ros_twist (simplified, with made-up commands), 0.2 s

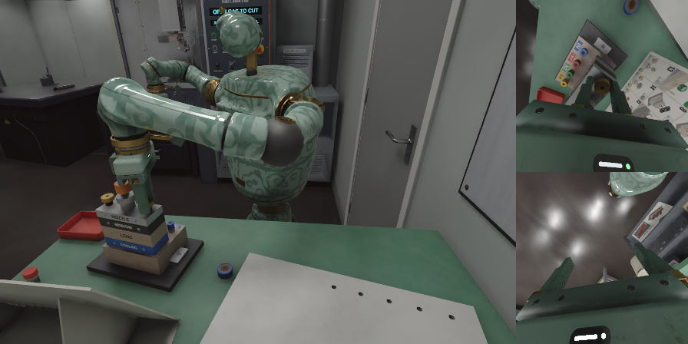R 294 -361 186, 0 0 -100, 0 100 0, 110. L 550 240 186, 0 0 -100, 50 86 0, 31. Base. Camera 659 780 497, -54 -72 -44, -79 61 -2

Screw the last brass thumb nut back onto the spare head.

right_twist: {linear: {x: 0.000, y: 0.000, z: 0.000}, angular: {x: 0.00, y: 0.00, z: 0.00}}
right_gripper: {position: 0.110}
left_twist: {linear: {x: -0.001, y: -0.003, z: 0.004}, angular: {x: 0.00, y: 0.00, z: 0.52}}
left_gripper: {position: 0.000}
cmd_vel: {linear: {x: 0.000, y: 0.000}, angular: {z: 0.00}}
